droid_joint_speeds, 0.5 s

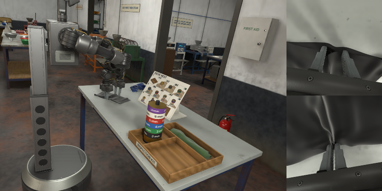R joints 73 1 -113 98 -66 -26 154, 393 -8 16, 9 6 -99, 53 -85 0, 5. L joints 80 3 -122 71 -55 7 13, 516 65 15, -9 -6 -99, 52 -85 0, 35. Torso joints 824. Base. Camera -119 -1567 654, 46 82 -34, 89 -45 12

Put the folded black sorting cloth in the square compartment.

[0.00, 0.00, 0.00, 0.00, 0.00, 0.00, 0.00, 0.94, 0.00, 0.00, 0.00, -0.01, -0.01, 0.01, 0.00, 0.74, 0.000, 0.000, 0.000, 0.000]
